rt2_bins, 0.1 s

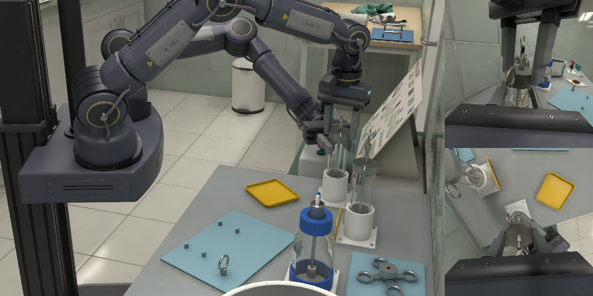R 607 -160 983, 0 1 -100, -82 57 0, 51. L 608 -167 944, 12 -99 0, -99 -12 0, 43. Base. Camera 275 -1352 1486, 4 91 -41, 100 -4 1

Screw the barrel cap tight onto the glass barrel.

0 128 128 128 128 128 88 161 128 128 128 128 128 128 184 128 128 128
